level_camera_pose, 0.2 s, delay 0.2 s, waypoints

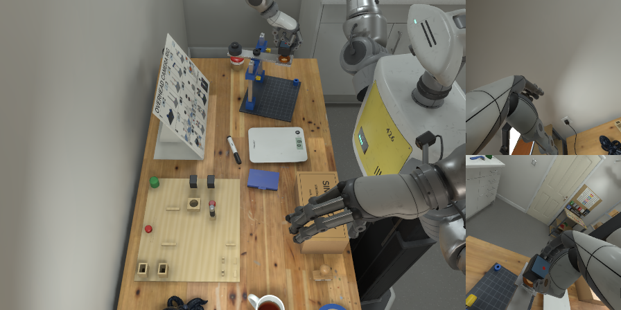R 195 945 1201, 3 100 -1, 96 -4 -27, 39, tips 14 22 134, 26 77 135, 7 77 135, -11 46 60. L 145 570 280, -48 87 -11, 86 49 15, 104, tips 9 10 133, 25 -112 135, 6 -113 135, -11 -113 131. Base. Camera 1229, 0 81 59, 100 0 0
R549736550503600499596496473039t500500500i500500500m500500500r500500500 L536642320452587489586549515104t500500500i500500500m500500500r500500500 B500500500

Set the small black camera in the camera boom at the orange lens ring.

R549736550503600499596497473024t501531491i498484496m499485494r500499501 L536642320453588489586548515104
